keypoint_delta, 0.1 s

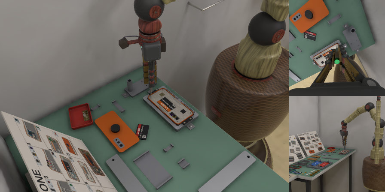R -2 613 660, 0 100 0, -16 0 99, 10. Base. Camera 1567, -3 72 69, 100 4 0

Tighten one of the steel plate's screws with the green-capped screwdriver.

R500510500498499510501499490 B500500500
